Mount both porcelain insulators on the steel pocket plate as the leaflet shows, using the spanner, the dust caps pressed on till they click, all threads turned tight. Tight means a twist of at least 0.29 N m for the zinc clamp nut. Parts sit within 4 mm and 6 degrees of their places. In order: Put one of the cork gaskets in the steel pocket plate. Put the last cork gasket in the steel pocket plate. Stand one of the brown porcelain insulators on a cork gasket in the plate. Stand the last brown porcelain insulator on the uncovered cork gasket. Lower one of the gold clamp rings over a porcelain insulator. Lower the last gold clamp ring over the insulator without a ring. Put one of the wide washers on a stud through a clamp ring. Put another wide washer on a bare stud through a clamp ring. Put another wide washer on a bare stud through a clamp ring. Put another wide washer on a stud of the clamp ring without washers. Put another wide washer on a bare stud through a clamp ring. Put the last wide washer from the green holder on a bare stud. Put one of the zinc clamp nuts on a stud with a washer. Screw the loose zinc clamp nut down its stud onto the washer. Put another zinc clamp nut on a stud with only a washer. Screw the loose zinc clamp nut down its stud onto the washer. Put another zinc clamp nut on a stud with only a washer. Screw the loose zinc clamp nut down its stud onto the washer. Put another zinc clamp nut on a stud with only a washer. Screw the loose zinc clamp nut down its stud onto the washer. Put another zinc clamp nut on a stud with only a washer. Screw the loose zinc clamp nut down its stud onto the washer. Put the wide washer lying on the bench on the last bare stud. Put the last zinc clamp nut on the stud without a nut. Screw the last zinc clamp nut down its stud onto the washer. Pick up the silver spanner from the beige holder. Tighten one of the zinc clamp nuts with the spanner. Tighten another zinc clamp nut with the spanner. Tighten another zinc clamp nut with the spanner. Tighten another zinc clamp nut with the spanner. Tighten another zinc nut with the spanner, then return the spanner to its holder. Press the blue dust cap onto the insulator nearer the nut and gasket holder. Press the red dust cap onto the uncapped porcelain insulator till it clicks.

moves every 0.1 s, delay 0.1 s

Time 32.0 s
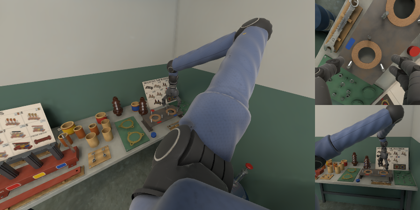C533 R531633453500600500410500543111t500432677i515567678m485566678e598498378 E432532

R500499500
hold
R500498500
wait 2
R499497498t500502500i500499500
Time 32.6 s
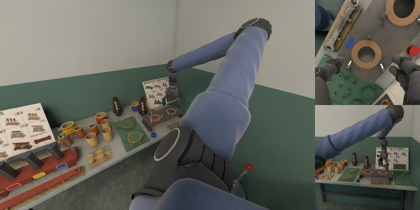C533 R531633453500600500410500543111t500432677i515567678m485566678e598499378 E432532

R493490497t500513500i500491500m500491500
R486480496t500514500i500488500m500489500
R476466493t500509500i500488500m500489500
R467455491t500504500i500488500m500488500
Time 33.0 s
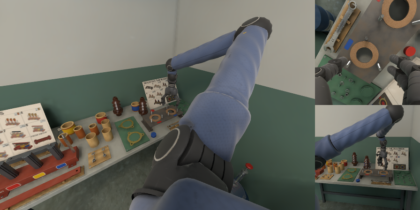C533 R527627452500600500410500543091t500444677i515557678m485558678e597496378 E432532

R462451491t500502500i500488500m500488500
R459453493t500504500i500489500m500488500
R452463497t500507500i500495500m500495500
R446475503t500501500i500499500m500499500
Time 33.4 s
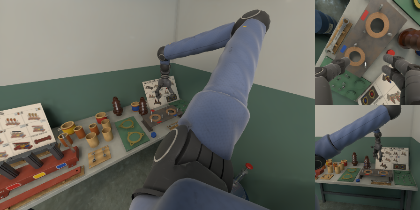C533 R507605450501600501410500543072t500449677i515543678m485544678e589492381 E432532

R445487506t500508499i500494499m500494499e463508529
R449496508t500503500i500498500m500498500e463510528
R454499508t500505500
R460499507500500501500t500507500i500495500m500495500e472519525
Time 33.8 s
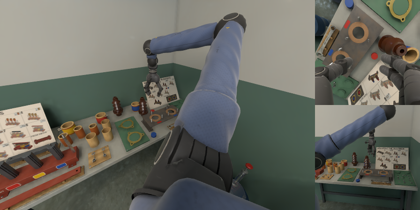C533 R487602452501600500410501543064t500454676i515541678m485541678e573495392 E432532

R464498506t500516497i500488498m500488498e475519522
R465499506t500501500i500501500m500501500e473517520
R469499504e472503512
R476499503e474490504
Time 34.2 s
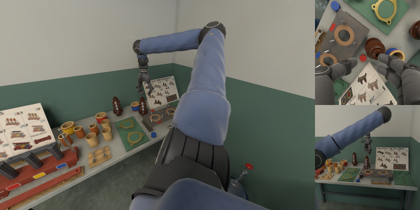C533 R470602456500600500410501543051t500462676i515536677m485536678e561499399 E432532

R487497501e485491501
Re496499501
Rt500499500
hold
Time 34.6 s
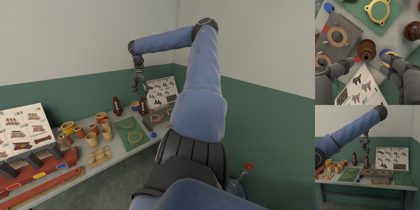C533 R466602457501600500410500543061t500458676i515541678m485541678e557496399 E432532

hold
R500499498
R501503498e498501501
R502508498e496498500
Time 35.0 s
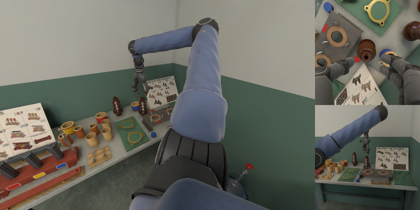C533 R466603457500600500410500543061t500457676i515541678m485541678e557495399 E432532

R503515499e494497500
R502521499e492497501
R502524498e491497501
R501522498e495504504
